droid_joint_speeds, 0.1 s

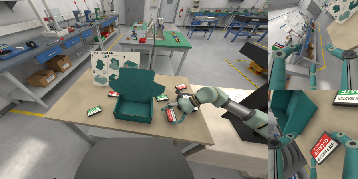R joints 42 64 -51 112 -100 77 -76, 411 -223 60, 2 64 -76, -3 -76 -64, 106, tips 0 -57 146, 53 33 146, -53 33 146. L joints 158 41 77 127 39 141 28, 216 597 339, 97 15 -19, 7 -92 -39, 77, tips 0 47 147, 40 -23 147, -40 -23 147. Torso joints 392. Base. Head 0 45. Camera 105 0 579, 71 0 -71, 0 -100 0

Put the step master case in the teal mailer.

[0.05, 0.01, 0.01, 0.01, 0.02, 0.05, 0.01, 0.37, 0.000, 0.000, 0.000, -0.019, -0.016, 0.003, 0.010, -0.008, 0.002, 0.00, 0.00, 0.00, 0.00, 0.00, 0.00, 0.00, 0.45, 0.000, 0.000, 0.000, 0.000, 0.000, 0.000, 0.000, 0.000, 0.000, 0.000, 0.000, 0.000, 0.00, 0.00, 0.00]
